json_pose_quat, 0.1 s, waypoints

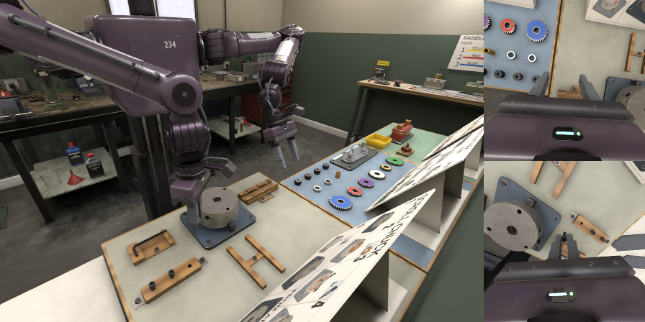R 473 -102 989, 0 0 -100, 64 -77 0, 11. L 452 255 1002, 47 3 -88, 7 -100 0, 60. Base. Camera 859 -283 1375, -67 55 -49, 63 77 1
{"right": {"position": [0.473, -0.102, 0.989], "rotation": [0.000, -0.941, -0.340, -0.001], "gripper": 0.011}, "left": {"position": [0.452, 0.255, 1.002], "rotation": [0.010, -0.970, -0.033, -0.241], "gripper": 0.060}, "base": [0.000, 0.000, 0.000]}

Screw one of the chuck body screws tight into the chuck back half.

{"right": {"position": [0.444, -0.056, 1.005], "rotation": [0.000, -0.804, -0.594, -0.001], "gripper": 0.000}, "left": {"position": [0.452, 0.256, 1.002], "rotation": [0.010, -0.970, -0.028, -0.240]}, "base": [-0.001, 0.000, 0.000]}
